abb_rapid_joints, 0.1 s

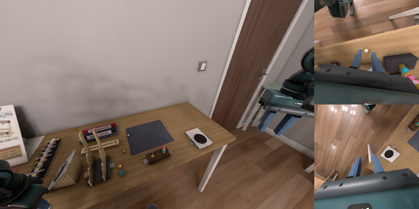R joints 95 79 -66 115 -76 115 -116, 350 -373 300, 1 0 -100, 42 91 1, 31. L joints 95 100 -118 131 -107 73 -152, 264 396 48, 1 0 -100, 10 100 0, 28. Torso joints 437. Base. Camera 119 -4 538, 86 -3 -52, -4 -100 0
T_ROB_R: MoveAbsJ [94.6,78.7,-66.1,114.7,-76.5,114.8,-115.8], vmax, fine, tool0;
T_ROB_R: g_MoveTo 31.3;
T_ROB_L: MoveAbsJ [94.7,100.1,-118.4,131.1,-107.3,72.6,-151.7], vmax, fine, tool0;
T_ROB_L: g_MoveTo 27.7;
Set_torso [437.0];
Set_base [0.0,0.0,0.0];

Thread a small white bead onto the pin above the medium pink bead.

T_ROB_R: g_MoveTo 31.8;
T_ROB_L: MoveAbsJ [94.4,99.9,-118.7,130.9,-107.6,72.0,-151.6], vmax, fine, tool0;
